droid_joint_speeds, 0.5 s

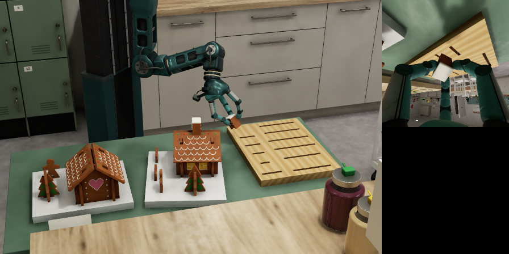R joints -20 -10 121 -35 -106 -49, 401 33 112, 54 9 -84, 31 90 30, 32, tips 0 -26 152, 21 12 152, -21 12 152. Torso joints 811. Base. Camera 1236 -1546 1030, -47 74 -47, 84 53 -1

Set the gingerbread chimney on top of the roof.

[0.20, -0.18, 0.24, 0.20, -0.14, 1.33, 0.88, 0.000, 0.000, 0.000, 0.000, 0.000, 0.000, 0.000, 0.000, 0.000, 0.000, 0.000, 0.000, 0.000]
